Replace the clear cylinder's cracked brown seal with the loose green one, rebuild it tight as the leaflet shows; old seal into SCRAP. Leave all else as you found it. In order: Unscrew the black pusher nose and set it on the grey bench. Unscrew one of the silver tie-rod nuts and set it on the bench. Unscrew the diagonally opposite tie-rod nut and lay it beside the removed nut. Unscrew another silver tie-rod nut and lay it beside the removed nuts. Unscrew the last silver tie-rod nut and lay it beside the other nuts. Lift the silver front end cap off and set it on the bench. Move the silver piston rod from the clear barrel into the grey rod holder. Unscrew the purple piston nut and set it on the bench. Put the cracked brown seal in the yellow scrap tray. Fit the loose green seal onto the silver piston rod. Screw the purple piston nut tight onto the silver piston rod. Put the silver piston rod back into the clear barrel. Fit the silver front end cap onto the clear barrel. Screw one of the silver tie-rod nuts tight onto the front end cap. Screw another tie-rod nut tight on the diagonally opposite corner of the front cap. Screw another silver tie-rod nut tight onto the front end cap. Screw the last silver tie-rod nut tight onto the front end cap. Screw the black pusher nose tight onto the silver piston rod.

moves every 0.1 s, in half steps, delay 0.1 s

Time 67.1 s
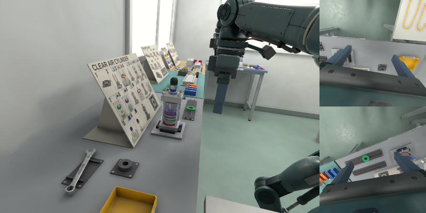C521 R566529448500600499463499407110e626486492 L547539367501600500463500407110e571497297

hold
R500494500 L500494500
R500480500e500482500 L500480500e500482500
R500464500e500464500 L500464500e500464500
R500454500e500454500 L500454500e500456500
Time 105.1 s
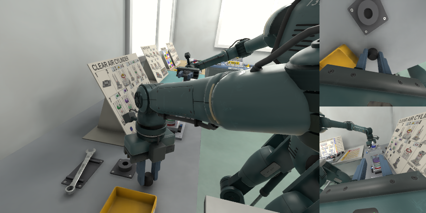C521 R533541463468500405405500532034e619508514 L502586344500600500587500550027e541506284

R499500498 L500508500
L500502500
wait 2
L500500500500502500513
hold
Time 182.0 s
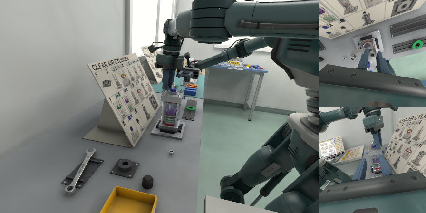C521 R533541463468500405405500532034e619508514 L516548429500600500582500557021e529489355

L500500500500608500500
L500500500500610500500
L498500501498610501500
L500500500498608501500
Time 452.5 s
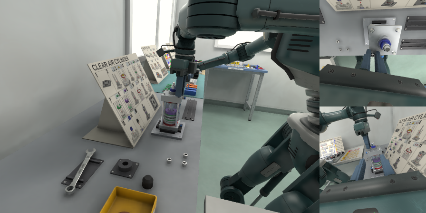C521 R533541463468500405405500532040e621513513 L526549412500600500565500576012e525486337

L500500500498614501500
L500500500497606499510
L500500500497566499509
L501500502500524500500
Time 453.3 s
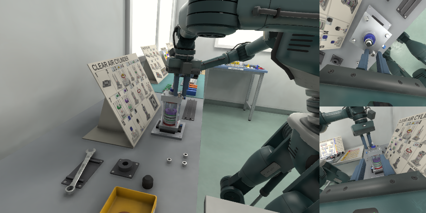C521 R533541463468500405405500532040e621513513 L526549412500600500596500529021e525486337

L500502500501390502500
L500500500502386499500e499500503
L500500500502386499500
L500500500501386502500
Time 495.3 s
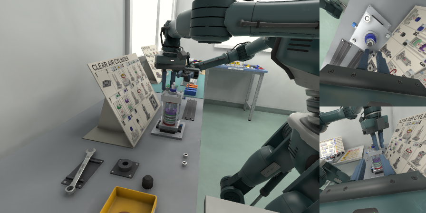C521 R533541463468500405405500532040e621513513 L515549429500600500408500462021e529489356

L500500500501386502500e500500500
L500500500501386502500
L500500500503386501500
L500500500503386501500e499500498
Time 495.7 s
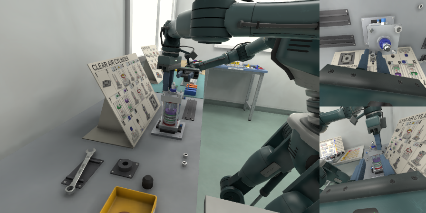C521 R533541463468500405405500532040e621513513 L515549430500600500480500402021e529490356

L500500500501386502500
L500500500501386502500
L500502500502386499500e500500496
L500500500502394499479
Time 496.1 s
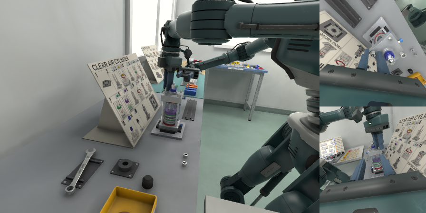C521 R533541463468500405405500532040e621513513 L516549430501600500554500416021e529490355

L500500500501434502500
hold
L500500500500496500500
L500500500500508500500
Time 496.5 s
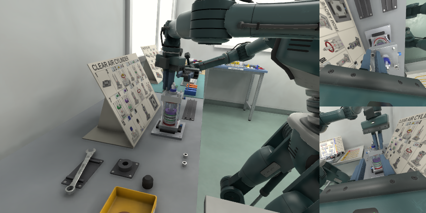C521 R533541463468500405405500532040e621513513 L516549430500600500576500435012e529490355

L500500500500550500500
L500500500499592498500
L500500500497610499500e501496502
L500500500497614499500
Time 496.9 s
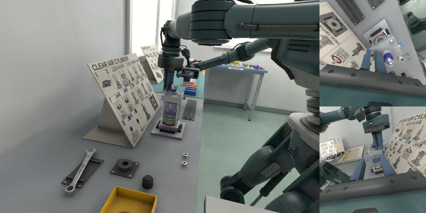C521 R533541463468500405405500532040e621513513 L516549429500600500528500404012e529490355

L500500500497614499500
L500500500499612498500e500498500
L498500501499614498500
L498500501497614499500
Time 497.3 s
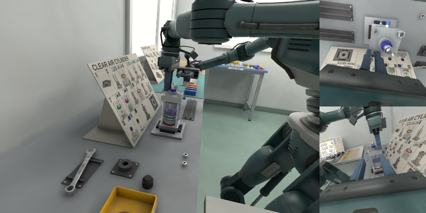C521 R533541463468500405405500532040e621513513 L516549429500600500445501417012e529490355

L498500501497614499500e501494506
L498500501497614499500
L501500502498614501500
L501500502500614500500
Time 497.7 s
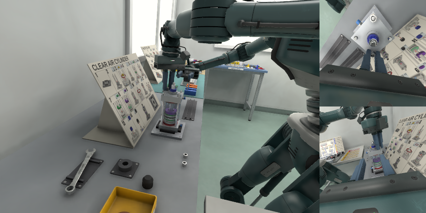C521 R533541463468500405405500532040e621513513 L515549429500600500401500489012e529490355

L501500502499614498500e501498502
L501500502497616499500
L501500502500614500500
L501500502499614498500e500494500
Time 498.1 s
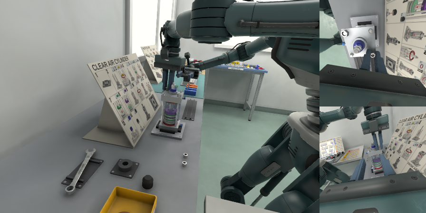C521 R533541463468500405405500532040e621513513 L515549429500600500435500576012e529490355

L501500502499614498500
L501500502499614498500
L503500501499614498500
L503500501499616498500e501496497
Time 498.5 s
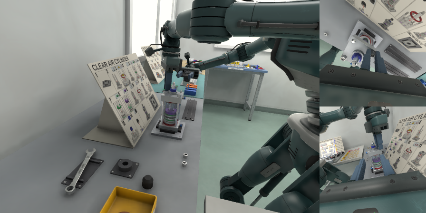C521 R533541463468500405405500532040e621513513 L515549429500600500517500599012e529490355

L503500501497616499500
L502500499497614499500
L502500499497614499500
L502500499497606499500e501496497
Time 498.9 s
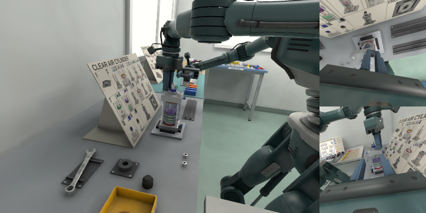C521 R533541463468500405405500532040e621513513 L515549430500600500581500559012e529489355

L502500499499566498500
L502500499499522498500
hold
hold
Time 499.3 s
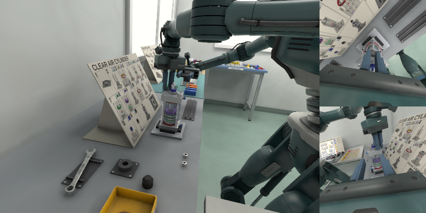C521 R533541463468500405405500532040e621513513 L515549430500600500594500533012e529489355

L502500499498500501510
L502500499498500501509
hold
hold
L497500499500490500500
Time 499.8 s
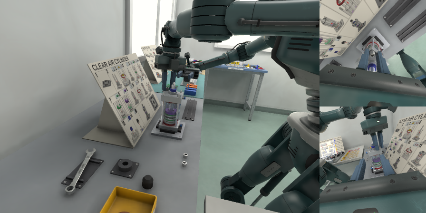C521 R533541463468500405405500532040e621513513 L516550429500600500594500533021e529489356

L498500501502450499500
L500500500502408499500
L500500500501390502500e500500500
L500500500501386502500
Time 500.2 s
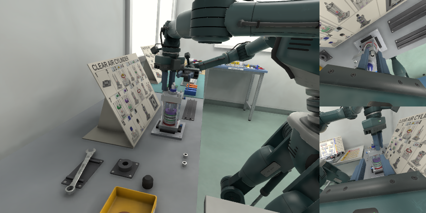C521 R533541463468500405405500532040e621513513 L515550429501600500569500572021e529489355

L500500500501386502500e500496500
L499500498500386500500
L500500500500386500500
L500500500501384502500e500496500
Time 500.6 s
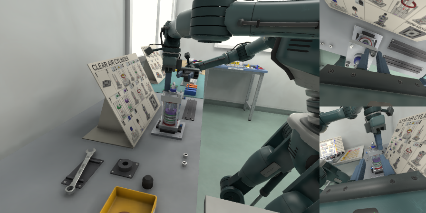C521 R533541463468500405405500532040e621513513 L515550429500600499489501599021e530490356

L500500500501386502500
L500500500503386501500
L500500500503386501500
L500500500501386502500e501498497
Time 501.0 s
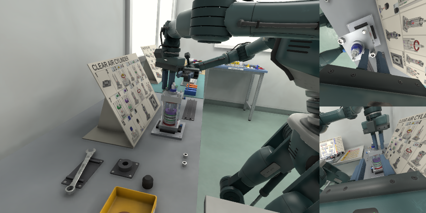C521 R533541463468500405405500532040e621513513 L515550429500600500417500555021e529490355

L500500500500386500500
L500500500500388500500
L500500500501386502500e500496500
L500500500501386502500
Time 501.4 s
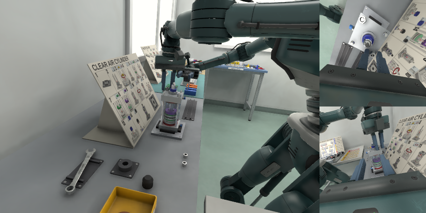C521 R533541463468500405405500532040e621513513 L515550429500600499404500472021e529489356

L500500500503386501500
L500500500503386501500
L500500500501386502500e501498497
L500500500500386500500
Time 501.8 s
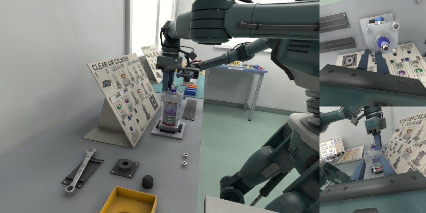C521 R533541463468500405405500532040e621513513 L515549429500600500460500409021e529490355

L500500500503384501500
L500500500503386501500e498498501
L502500499501386502500
L500500500501392502479
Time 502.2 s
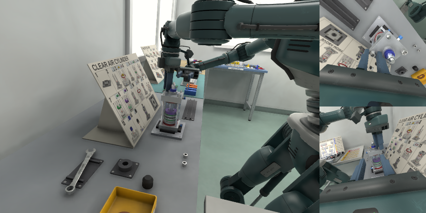C521 R533541463468500405405500532040e621513513 L515550429500600500544500410021e529490355

L501500502502434499500
L500500500500478500500
hold
L500500500500508500500
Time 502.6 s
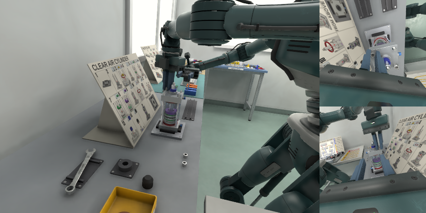C521 R533541463468500405405500532040e621513513 L515549429500600500576500435012e529490355

L500500500500548500500
L500500500499590498500e501494497
L500500500499606498500
L500500500497608499500
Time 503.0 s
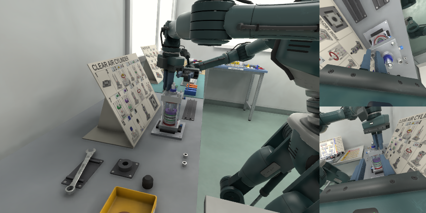C521 R533541463468500405405500532040e621513513 L516549429500600500540500408012e529490355

L500500500497610499500
L500500500497610499500e500494504
L500500500497610499500
L500500500497612499500
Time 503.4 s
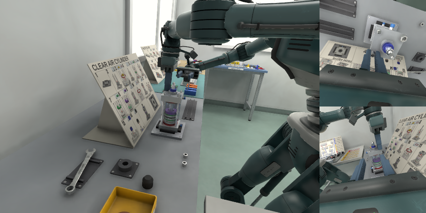C521 R533541463468500405405500532040e621513513 L516550429500600500458500409012e529490355

L500500500497612499500
L500500500497610499500e501494502
L500500500497610499500
L500500500497612499500
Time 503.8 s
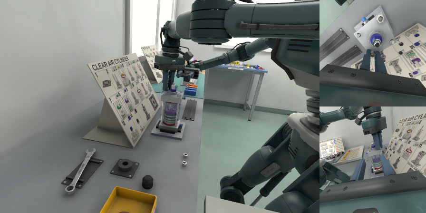C521 R533541463468500405405500532040e621513513 L515550429500600500404500471012e529489355

L500500500497610499500
L500500500497610499500e501496502
L500500500499610498500
L500500500499612498500
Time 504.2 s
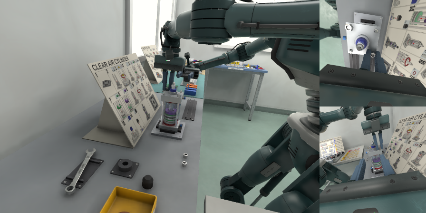C521 R533541463468500405405500532040e621513513 L515550429500600500415500552012e529489355

L500500500497612499500e501494502
L500500500497610499500
L500500500499610498500
L500500500499610498500
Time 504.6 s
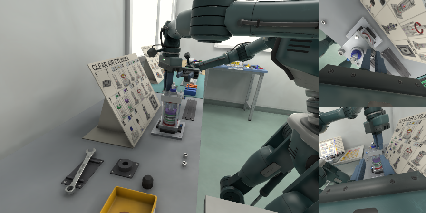C521 R533541463468500405405500532040e621513513 L515550429500600500493500600012e529489355

L500500500499610498500e500494500
L500500500497612499500
L500500500497612499500
L500500500499604498500
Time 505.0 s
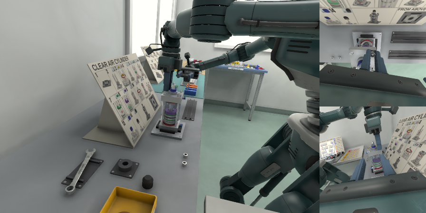C521 R533541463468500405405500532040e621513513 L515550429500600500569500572012e529489356

L500500500500566500500
hold
L500500500500506500500
hold
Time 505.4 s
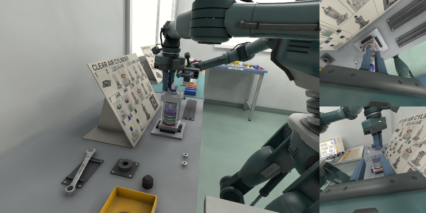C521 R533541463468500405405500532040e621513513 L515550430500600500587500550012e529490355

hold
L500500500498502501510
L500500500498502501509
hold
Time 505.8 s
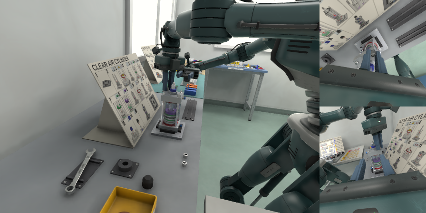C521 R533541463468500405405500532040e621513513 L515550430500600499587500549021e529490356

hold
L500496500
L500474500500494500500
L502448495500482500500e495468491
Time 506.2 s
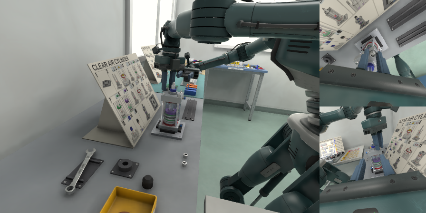C521 R533541463468500405405500532040e621513513 L515547430500600499587500550021e529488356

L508438473503452501500e488458465
L516444446503422501500
L526466413500410500500
L532488392500408500500
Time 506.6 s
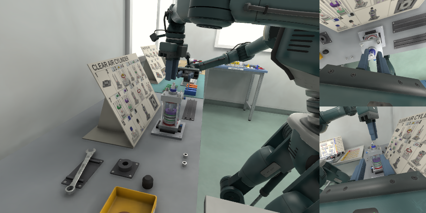C521 R533541463468500405405500532040e621513513 L519536418500600500552500586021e526481343

L536502381500406500500e489494383
L537512383502404499500e500494382
L534530391502400499500
L531550401499396498500
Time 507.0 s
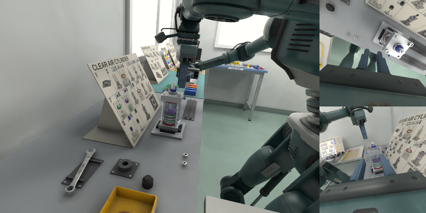C521 R533541463468500405405500532040e621513513 L526539393499600501481499598021e525481317

L523576421499396498500
L517598439501398497500
L512610455502402499500
L508614468500410500500
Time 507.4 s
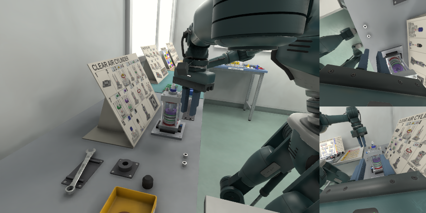C521 R533541463468500405405500532040e621513513 L530559379500600500417500556021e529493304

L506608477500422500500e512554489
L504592482500436500500
L503566489500458500500
L502542495500476500500
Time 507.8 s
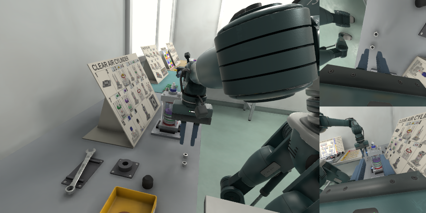C521 R533541463468500405405500532040e621513513 L531579375500600500401500511021e531503302

L500520500
L499506503501498502500
L500500500
hold
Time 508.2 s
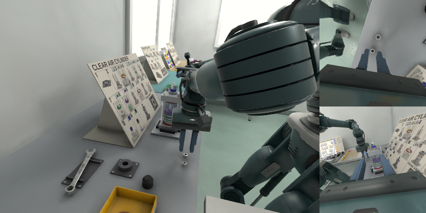C521 R533541463468500405405500532040e621513513 L531582375500600500400500506021e532505302

L500502500
L499514503
L499528503
L498530501
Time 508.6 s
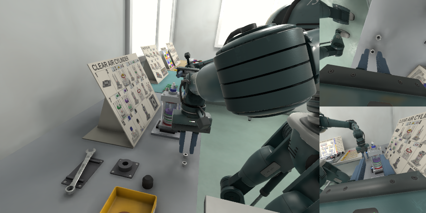C521 R533541463468500405405500532040e621513513 L531585375500600500400500506021e532507303

L500522500
L500512500
hold
hold
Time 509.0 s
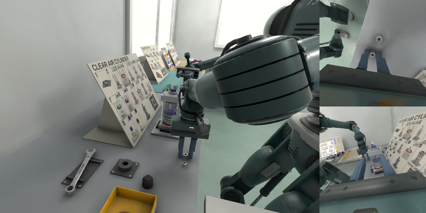C521 R533541463468500405405500532040e621513513 L531588375500600500400500506021e532508304

L500500500499500498479
hold
hold
L500498500
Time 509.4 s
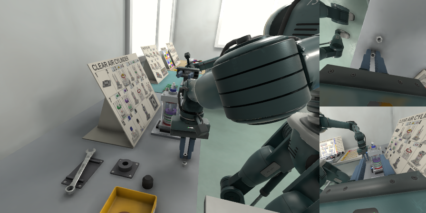C521 R533541463468500405405500532040e621513513 L531588375501600500400501506012e532508304

hold
hold
hold
L500476500501484502500
L499446503501464502500
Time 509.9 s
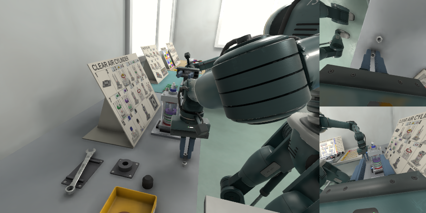C521 R533541463468500405405500532040e621513513 L531586375500600500400500502012e532508303

L499416510500442500500e492468498
L498396517500422500500e488458502
L496386522500410500500
L497386524500406500500
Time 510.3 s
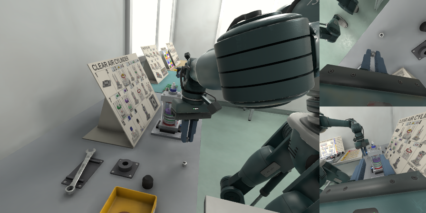C521 R533541463468500405405500532040e621513513 L530567378500600500410500457012e530500303

L496390530500404500500
L494396540503402501500e484460538
L495414555503400501500e482458555
L497432570500400500500
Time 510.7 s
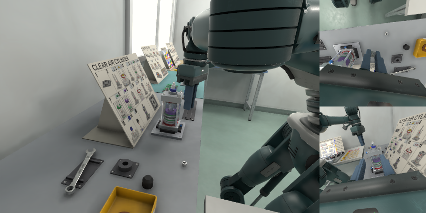C521 R533541463468500405405500532040e621513513 L529544385499600500462500407012e526491312

L497454588500400500500
L499472603503400501500
L499488612504402503500
L498498615502404504500e509492609
